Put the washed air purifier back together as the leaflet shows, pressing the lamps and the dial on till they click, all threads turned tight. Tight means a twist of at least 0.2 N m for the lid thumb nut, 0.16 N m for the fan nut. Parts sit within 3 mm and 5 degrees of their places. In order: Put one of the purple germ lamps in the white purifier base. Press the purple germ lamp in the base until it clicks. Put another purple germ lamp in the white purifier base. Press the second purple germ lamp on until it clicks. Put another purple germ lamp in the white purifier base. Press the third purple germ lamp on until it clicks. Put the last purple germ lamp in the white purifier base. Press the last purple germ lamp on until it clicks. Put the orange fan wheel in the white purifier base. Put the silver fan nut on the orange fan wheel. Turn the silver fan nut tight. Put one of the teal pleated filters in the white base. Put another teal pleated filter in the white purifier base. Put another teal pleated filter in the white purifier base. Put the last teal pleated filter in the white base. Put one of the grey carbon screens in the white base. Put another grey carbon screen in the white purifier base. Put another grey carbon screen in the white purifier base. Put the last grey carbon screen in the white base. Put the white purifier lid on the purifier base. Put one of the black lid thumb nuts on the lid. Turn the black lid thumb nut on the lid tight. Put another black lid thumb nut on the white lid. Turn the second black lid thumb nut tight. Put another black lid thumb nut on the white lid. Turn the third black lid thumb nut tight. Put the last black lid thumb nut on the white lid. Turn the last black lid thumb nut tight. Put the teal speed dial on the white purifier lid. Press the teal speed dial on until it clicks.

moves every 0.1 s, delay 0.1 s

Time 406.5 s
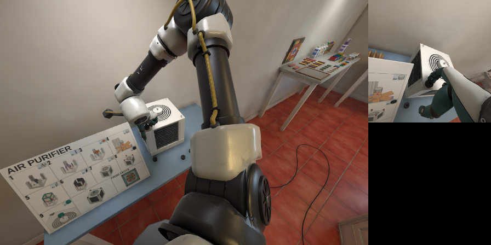C543 R459619363500600500499500600070t515504624i524591625m507589625r490541565l479539559e508509340 E436542

R514500491i500497500
R511499485i499495501
R503498481
R495498480i500493501
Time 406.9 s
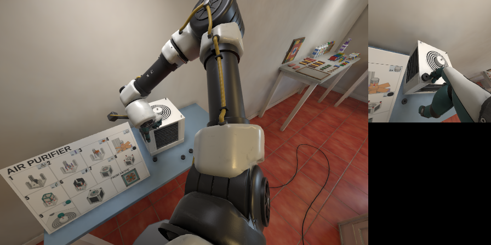C543 R463619359499600501499499600072t515504624i523593625m507589625r490540566l479539560e516513342 E436542

R486499485i501492501
R478499493i502494500
R475499499
R478500501i501502500
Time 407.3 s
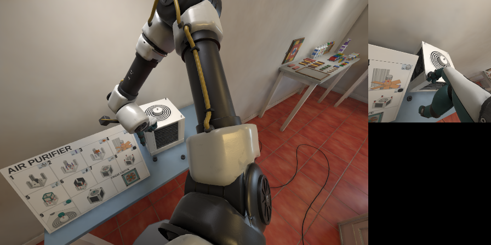C543 R458619355500600501499499600067t515504624i523585626m505587625r490540566l479539560e501504336 E436542

R482501509i500504500m502505501
R488501516
R498501519m502510502
R508501517m501513502
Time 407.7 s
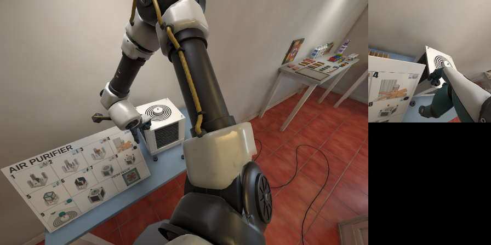C543 R452619360500600501498499600066t515504624i524588626m507582625r490540566l479539560e493503333 E436542

R516500511m499511501
R521498503
R521497498m499498500
R517498496m499495500
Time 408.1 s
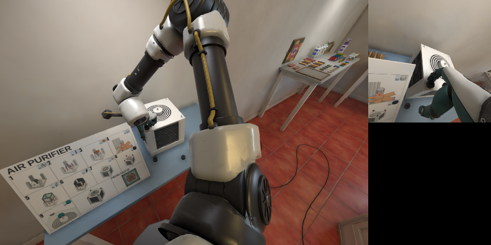C543 R458619363499600500498500600073t515504624i524590625m507595626r490540566l479539560e506508338 E436542

R513499491m500495499
R509499485m500497499
R502499482i500496500
R495499481i500494500
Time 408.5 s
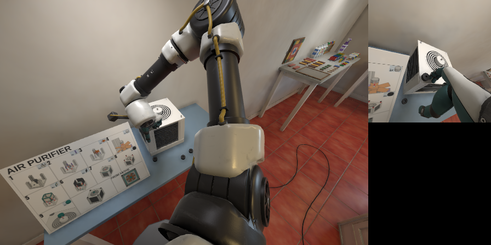C543 R463619359499600501499499600072t515504624i523593625m507589625r490540566l479539560e517513342 E436542

R486499485i501493500
R478499493i502494500
R475499499i503498500
R477500502i502502500
